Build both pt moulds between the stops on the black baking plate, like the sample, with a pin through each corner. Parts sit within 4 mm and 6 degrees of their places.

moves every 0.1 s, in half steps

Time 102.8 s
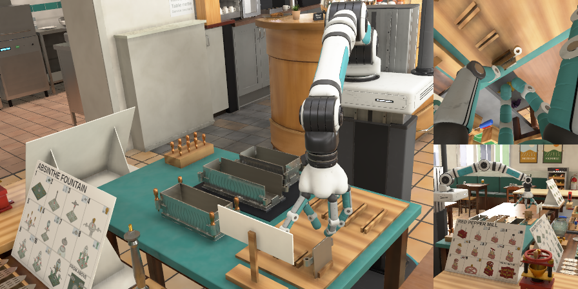C521 R549632460502600498572498431020t500482646i613463629m510514647r490515647l387463629e584537551

R497534501t500505500m497495500r503496500
R497532498r503496500
R495526497t500505500m496495499r503495499
R494520499t500505500m496495499r503495499
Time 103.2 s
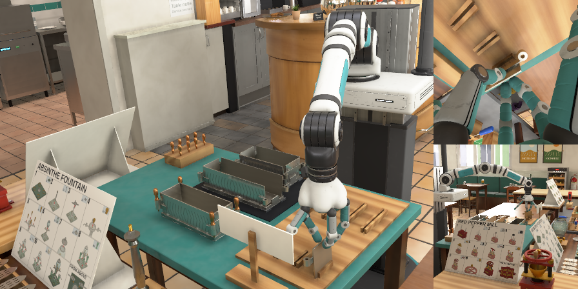C521 R548640459501600499572498430010t500487646i613463629m507510647r492511647l387463629e583543550

R496512500t500505500m496495500r503496500
R497506501t500505500m496495501r503496500
Rm497497501r505495501
Rt500502499m497497497r505495501
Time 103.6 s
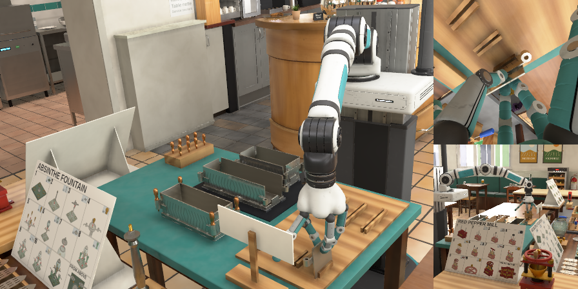C521 R548642458501600498572498430004t500491648i613463629m506507650r493508649l387463629e582545549

Rt500507495i498501501m494493493r506494494l503501502
Rt500513491i495502504m491488490r508490489l506502505
R500496504t500516489i493502506m489486489r510488487l506502505
R500484504t500515491i494502505r510489490l506502505
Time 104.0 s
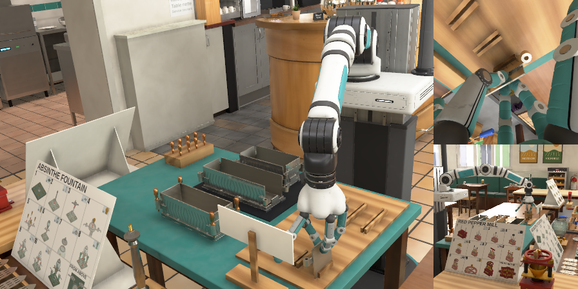C521 R548642458501600498572498430001t500492646i607465634m506506647r494507648l391464632e582545549

R501466503i496501503l506502505
R501428503i497501502l506502505
R501392503m489486490r509490492l506502504
R500374504l506502504
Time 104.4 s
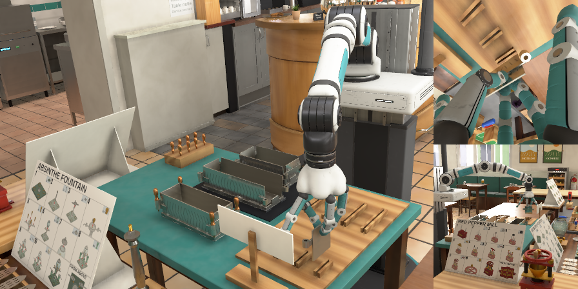C521 R548627458501600498572498430000t500493646i598468641m505506648r494507647l399467638e583537551

R500380507502502501500l506502504
R498410511502508501500t500514491i503499498l507502504
R496446518502518501500i503499498l506502504
R490476539502544501500
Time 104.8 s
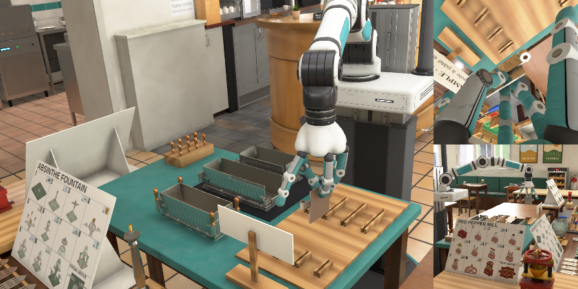C521 R547609459500600499569499427000t500493646i597468642m505506648r494507647l405469642e585529555

R486490560502568501500r509491493l503501502
R485496573503580502500m489485489l501500500
R485496578502586504500
R483498577502588504500m488485488r510488490
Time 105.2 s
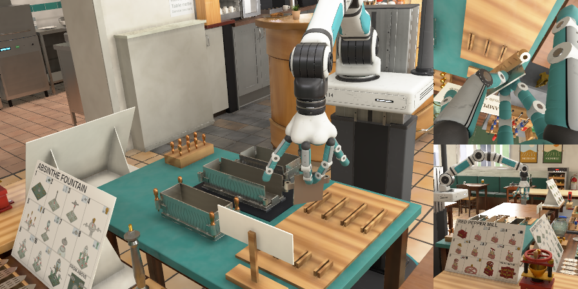C521 R544607474498600501514501401001t500493646i598468641m505506648r493507648l409470644e585515564

R483498577502586504500l502501501
R483498577501586506500
R482496578500588507500
R482496578500588507500
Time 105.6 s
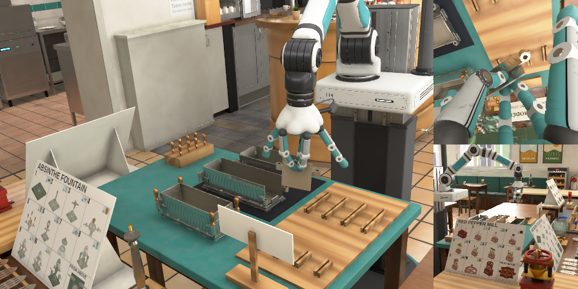C521 R540607489496600503457501410000t500493646i598468641m505506648r493507647l410471645e586505573

R483498577499588506500
R483498577499588506500
R483496577499588509500
R483498577499586509500
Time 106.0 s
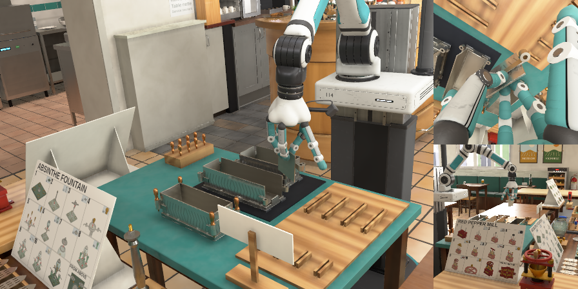C521 R537607506493600506410496458000t500493646i598468641m505506648r493507647l410471645e587497582

R483498577496586510500
R483500577496588510500
R483508577495588511500
R483538572495582511500
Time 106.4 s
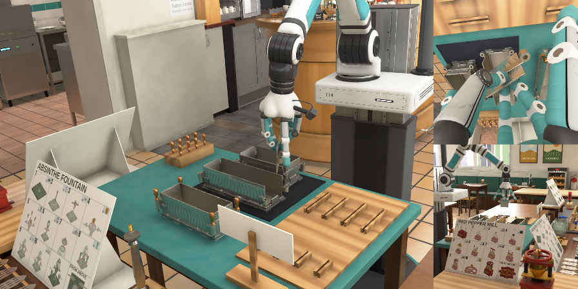C521 R532608525490599509406488532000t500493646i598468641m505506648r493507647l410471645e588492591

R485562566496574510500
R489558547497552508500
R495538527497530505500
R499518513499512502500
